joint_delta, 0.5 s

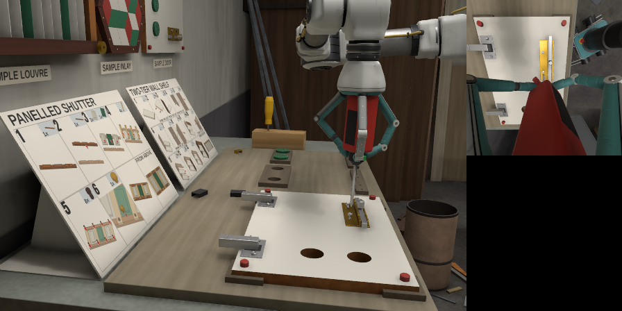R joints 83 39 -75 106 -93 101 126, 459 -89 141, -1 0 -100, -49 87 0, 25, tips 0 -18 166, 18 11 166, -15 9 166. Torso joints 375. Base. Camera 956 596 360, -33 -91 -23, -94 34 1

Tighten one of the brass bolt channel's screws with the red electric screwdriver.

R484505492505485486498485t500520489i470487479m520483484 B500500500
